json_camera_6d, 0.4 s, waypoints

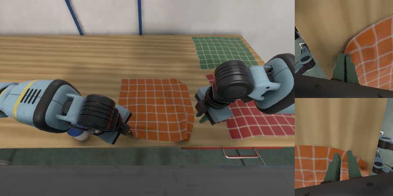R 203 73 459, 2 55 83, 27 80 -54, 15. L -87 123 471, 14 42 90, 48 -82 31, 2. Base. Head 0 55. Camera 1277, 0 -57 -82
{"right": {"position": [0.203, 0.073, 0.459], "rotation": [0.963, -0.237, 0.128, 0.268, 0.801, -0.536], "gripper": 0.015}, "left": {"position": [-0.087, 0.123, 0.471], "rotation": [-0.866, -0.385, 0.318, 0.479, -0.821, 0.311], "gripper": 0.002}, "base": [0.000, 0.000, 0.000], "head": [0.000, 0.960]}

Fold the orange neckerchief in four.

{"right": {"position": [0.203, 0.072, 0.423], "rotation": [0.963, -0.238, 0.127, 0.269, 0.800, -0.537], "gripper": 0.015}, "left": {"position": [-0.086, 0.123, 0.471], "rotation": [-0.866, -0.386, 0.318, 0.480, -0.821, 0.310], "gripper": 0.001}, "base": [0.000, 0.000, 0.000], "head": [0.012, 0.962]}
